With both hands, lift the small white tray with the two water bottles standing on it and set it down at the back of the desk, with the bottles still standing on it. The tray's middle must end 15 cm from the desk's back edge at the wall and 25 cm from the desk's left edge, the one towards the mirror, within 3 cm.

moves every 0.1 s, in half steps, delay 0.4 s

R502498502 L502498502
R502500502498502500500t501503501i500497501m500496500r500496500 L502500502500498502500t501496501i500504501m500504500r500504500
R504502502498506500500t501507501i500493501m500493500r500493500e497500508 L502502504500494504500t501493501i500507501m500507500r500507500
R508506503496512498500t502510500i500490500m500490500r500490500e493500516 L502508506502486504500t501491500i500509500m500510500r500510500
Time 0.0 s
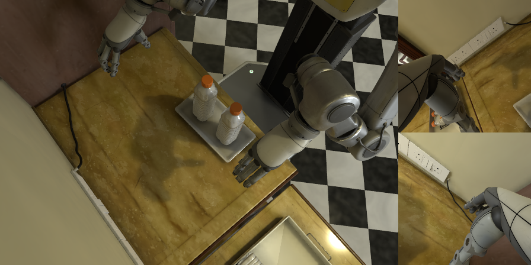C570 R464683372500600500423500437103t509490633i525612635m507613635r489613631e512695440 L544678303500600500577500563104t509510633i525388635m506387635r489387631e619694324

R510510503496518494500t502510500i500490499m500490500r500490500e493500520 L502514506504480504500t502490500i500510500m500510500r500510500
R514516505493524492500t501509500i500491499m500489500r500490500e497502520 L505520508508474505500t502490500i500510500m500511500r500511500
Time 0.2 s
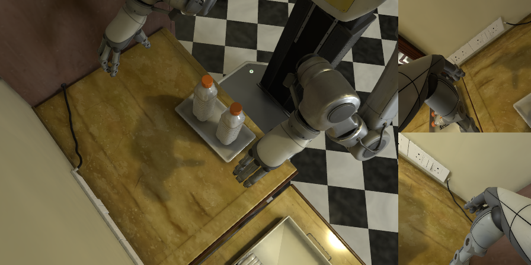C570 R464683372500600500423500437103t509490633i525612635m507613635r489613631e512695440 L544678303500600500577500563104t509510633i525388635m506387635r489387631e619694324

R518522505493528490500t501509500i500491500m500489500r500490500e503504520 L505524510510468505500t502490500i500510500m500511500r500511500
R522528505493530488500t502510500i500491500m500489500r500489500e509506517 L505530514510466505500t502490500i500510500m500511500r500511500
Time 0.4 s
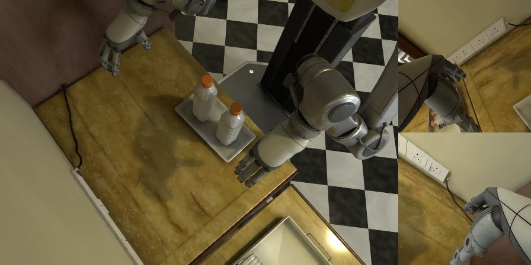C570 R464683372500600499421500439095t510496634i525606636m506607635r489607631e512695441 L544678303498600500575501566095t510504634i525394636m506393635r489392631e619695325

R524530504493532488500t502510500i500490500m500490500r500489500e511506515 L505532514510466505500t502490500i500510500m500511500r500510500
R528534504493532488500t502510500i500489500m500490500r500489500e513508517 L507538514512466505500t502490500i500510500m500510500r500510500
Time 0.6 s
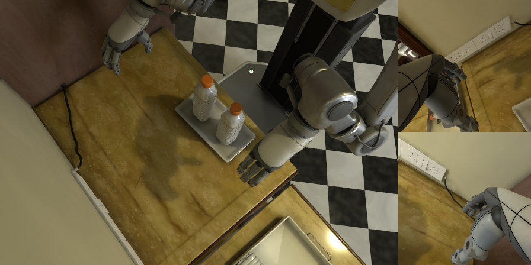C570 R466685372503600496415501447079t511503634i525598635m506599635r489599631e511695444 L545681304496600503567500574078t511496634i525402636m506401635r489401631e619697330

R528536504493532488500t502510500i500489500m500489500r500489500e515508517 L507540516512466505500t502490500i500510500m500510500r500510500
R530538504493532488500t501509500i500495500m500495500r500495500e517506517 L507542518512466505500t501492500i500506499m500505500r500505500
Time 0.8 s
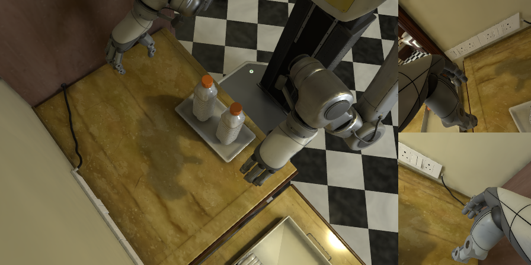C570 R468687372506600494411502455069t512508634i525594635m506593635r489594631e512696445 L545683305494600506560499580068t512491634i525407636m506407635r489407631e619698332

R532540506495530488500t500502500i500495500m500495500r500496500e519506519 L507544518512466505500t500498500i500505499m500505500r500505500
R532538506495530488500t500503500m500498500e519506517 L507544518512466505500t500498500
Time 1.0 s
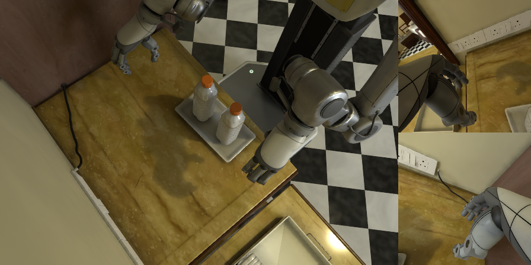C570 R470691372509599491406505465056t513514634i525587635m506587635r489587631e513696447 L545687306491599509550496587055t513485634i525414636m506414635r489413631e620699338

R532540506493532488500i500498500e519508517 L507544518512464505500t500498500i500503500m500501500r500502500
R532540504493532488500t501511498i500494499m500496499e519508515 L507544518512464503500t501489498i500507499m500503499
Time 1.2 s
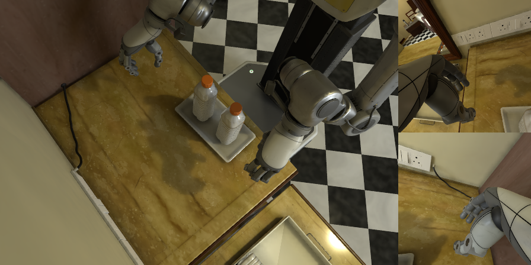C570 R474695372512598487403509477043t514520634i525580635m506580635r489580631e515697449 L546691308487598513538493592043t514479634i525420636m506420635r489420631e620701344

R534540504495530488500t500501500i500499500m500499500e519506515 L507544518512466503500t500499500i500500501m501500500
R534538504495530488500i500501500m500501500e519504513 L507544518512466505500m500499500
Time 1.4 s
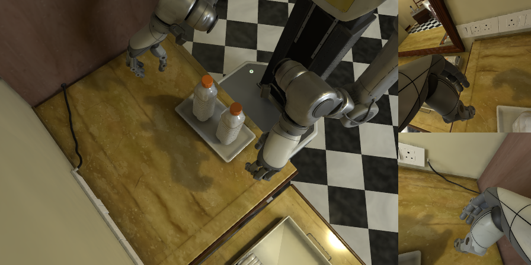C570 R478700373515597483401513490038t514522634i525577635m506577635r489578631e518698452 L546697310483597517524488596038t514477634i525423635m506423635r489422631e621703354

R532540506493532488500e531508508 L509546517512466505500m500499501e505500546
R532540506493532488500m500501500e546512501 L509544517512466503500e510500527
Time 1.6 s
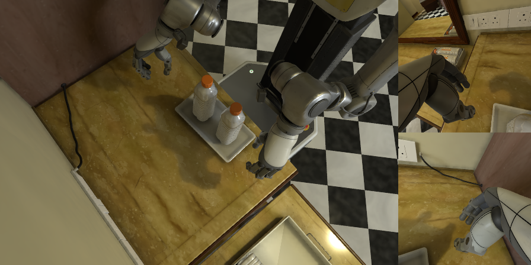C570 R480704373516596479401516499036t514524634i525577635m506577635r489577631e520699453 L547701311479596518514485598036t514476634i525424635m506423635r489423631e621703357

R532538504495530488500e554512495 L507542516514466503500e513500515
R532536504495530488500e556510492 L507542516514466503500e513498511
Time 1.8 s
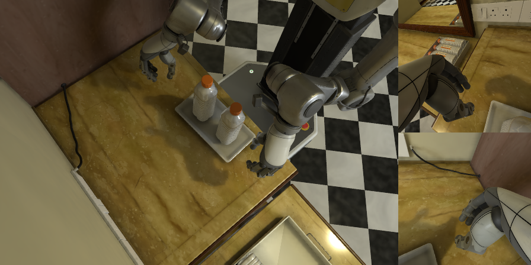C570 R484708373518595476403521510031t515528634i525574635m506575635r489577631e522700455 L547706313476595520502480598031t515472634i525426635m507424635r489423631e621703363

R530534504495532486500e556508492 L507540516512466503500e513500509
R526532504495532488500 L507534514512466503500e510500505
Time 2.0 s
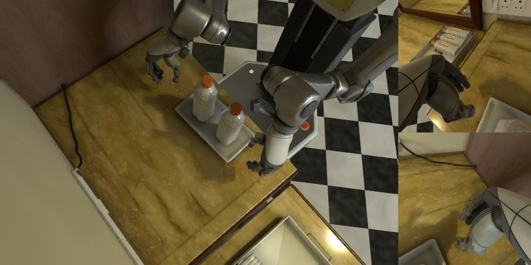C570 R487712374519594471405525521035t514525634i525576635m506577635r489577631e525701456 L548711315472594521490475596035t514475634i525424636m507423636r489423631e622703369

R524528504495532488500 L507530514514466503500e506500504
R522524505495528488500 L505526512512468503500e504500500
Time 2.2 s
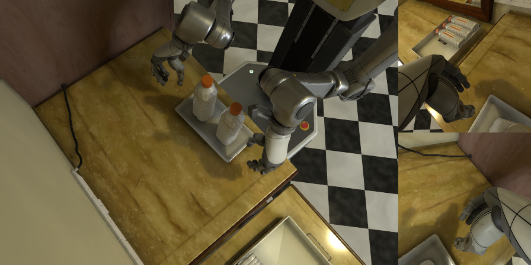C570 R491717374519592467410530531035t514525634i525577635m506577635r489577631e531702456 L548715317468592522478470593035t514475634i525424636m507423636r489423631e624703371

R518518503495526490500 L505520510510472503500e506500496
R512514503498520494500 L504514506508478501500e503502490
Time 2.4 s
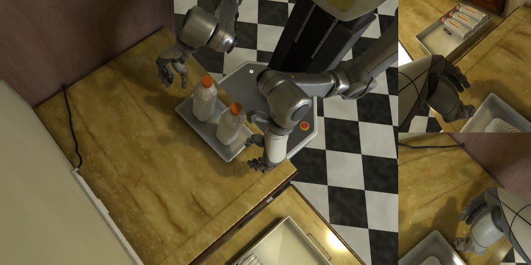C570 R494720374520591463415535540035t514525634i525577635m506577635r489577631e537703455 L549720318464591522467466588035t514475634i525424636m507423636r489423631e625703372

R508508501498514496500 L502510504506484500500e501502488
R504504502 L500504502504492500500e501500490
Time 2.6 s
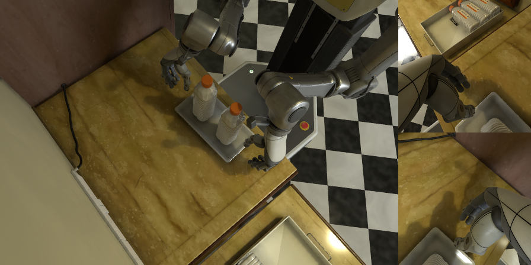C570 R496723374519589459422539549035t514525634i525577635m506577635r489577631e542703454 L549723319460589522457461581035t514475634i525424636m507423636r489423631e626703373

R504500502500502498500 L502500502
L502498502
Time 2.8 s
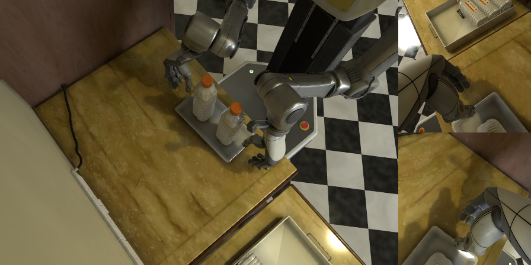C570 R498725374518588456428543555035t514525634i525577635m506577635r489577631e547703453 L549725320457588520449458575035t514475634i525424636m507423636r489423631e627703373

hold
hold
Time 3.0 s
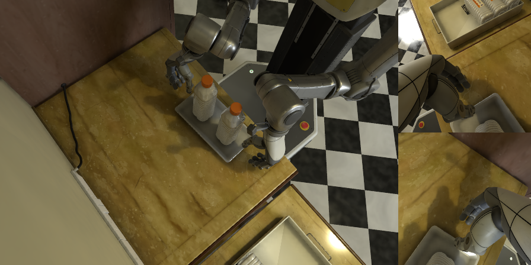C570 R498726374517587454431544558035t514525634i525577635m506577635r489577631e549704452 L549726320456587520446456572035t514475634i525424636m507423636r489423631e627703371

hold
hold
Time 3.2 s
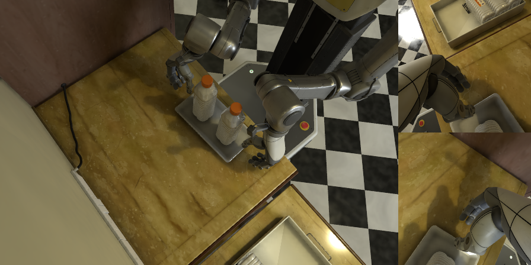C570 R498726374518587455432544558035t514525634i525577635m506577635r489577631e549703452 L549726320456587520445456571035t514475634i525424636m507423636r489423631e627703371

R500498502 L502496502
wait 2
L500500502t500499500i500502499m500501499
R504506498t501504500i500497500m500496500r500496500 L496506506t501496500i500506499m500505499r500504500
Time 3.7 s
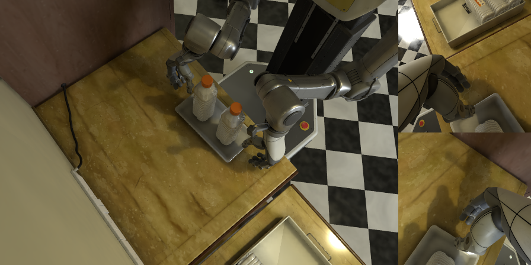C570 R499726374518587455432544558035t514525634i525577635m506577635r489577631e549703452 L549726320456587520445456571035t514475634i525424636m507423636r489423631e627703371

R508512493t501505500i500496500m500495500r500495500 L493514508t501495500i500506500m500506500r500505500
R513516487i500496500m500495500r500495500 L487518513r500505500
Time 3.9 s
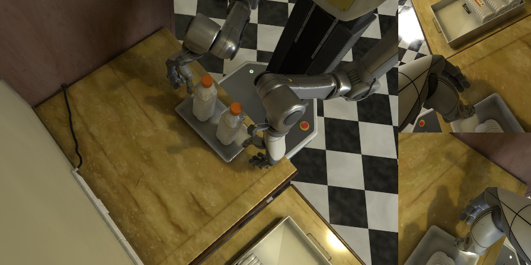C570 R498726374518587455432544558035t514525634i525577635m506577635r489577631e549703452 L549726321456587520446456571035t514475634i525424636m507423636r489423631e627703371

R517518481t501504500i500496500m500495500r500495500 L483520517t501496500i500504500m500505500r500505500
R517522481t501503500i500496500m500495500r500495500 L483522519t501497500i500506500m500505500r500505500
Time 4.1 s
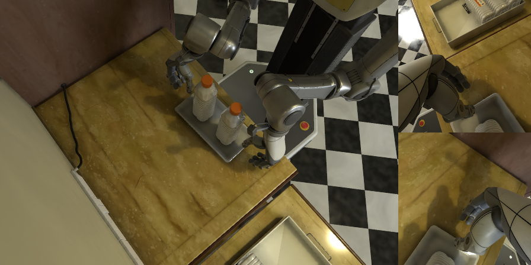C570 R498726374518587455432544558035t514525634i525576635m506577635r489577631e549703452 L549726321456587520446456571034t514475634i525425635m507424635r489423631e627703371

R513524485t501503500i500496500m500495500r500495500e492502505 L487524515t501496500m500505500r500505500
R509522489t501503500i500496500m500495500r500495500e479502511 L491522511t501496500i500505500m500505500r500505500
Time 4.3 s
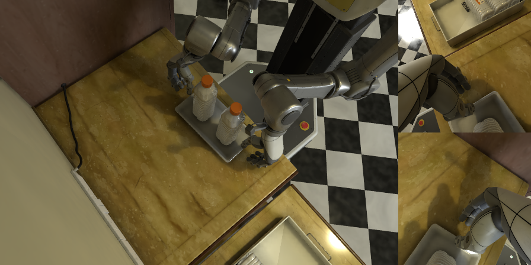C570 R500728373518587455432544558027t515529634i525573635m506572635r489573631e550703452 L548728322456587520446456571025t515471634i525430636m507429635r489428631e627703372

R506518496t501504500i500496500m500495500r500495500e479502511 L494518506i500506500m500505500r500505500
R504512498i500496500m500496500r500495500e491500509 L496512504t501496500i500506500m500505500r500504500
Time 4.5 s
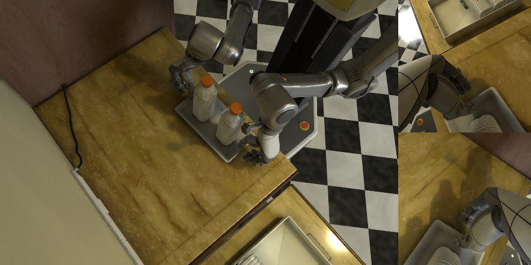C570 R501730371518587455432544558023t515531634i525571635m506570635r489570631e551703451 L546730323456587520445456571021t515469634i525432635m507431635r489430631e626703373

R504512498t501504500i500496500m500497501r500496501e498500504 L498512504i500506500m500503501r500503501
Rt501504500i500496500m500498501r500497501e500500502 L498512504t501496500i500501499m500503501r500502501
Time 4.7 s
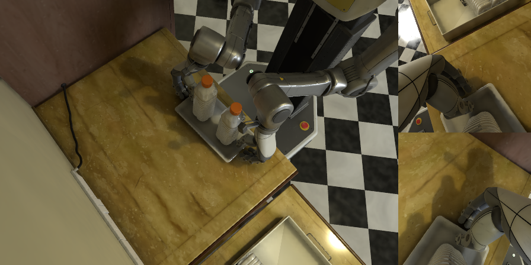C570 R502733369518587455432544558019t516532634i525569635m506567635r489567631e551703451 L545733325456587520445456571016t516467634i525435636m507434635r489433631e626703374

R502510498i500496500m500503501r500497501 Lt501496500m500497501r500502501
R504510498t501504500i500496500r500498501 L496510506t499500500i500502499m500497501r500503501
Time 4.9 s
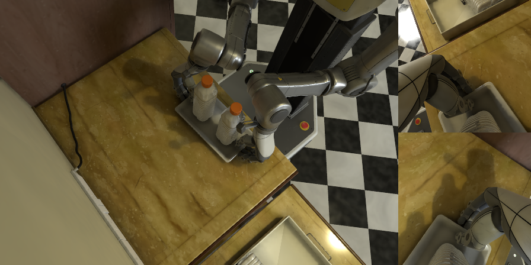C570 R502734369517587455431544558012t516535634i525566635m506561634r489562630e548703452 L544734325456588520445456571009t516465634i525439636m506440634r489439630e626703374

Rt500499500i500496500m500505502 Lt501488496i498510497m500501500r500504501
R504508498t500506498i500499499m500503502r500501500 Lt502476490i497516494m500504499r500502501
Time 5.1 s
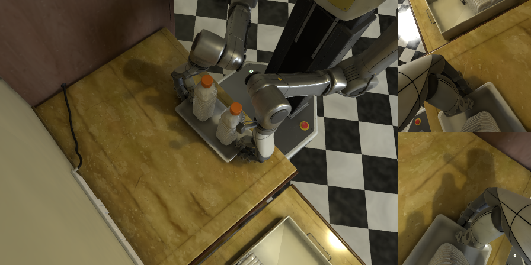C570 R502734369517588455431544558007t516537634i525563635m506558634r489558631e548703453 L544734325456588520445456572004t516463634i525441636m506443634r489442630e626703374

Rt502518493i498493496m500499500r499500500 Lt504468485i496519492m500506498r500502499
Rt503530487i497486493m500496499r500498499 Lt503469485r500503499
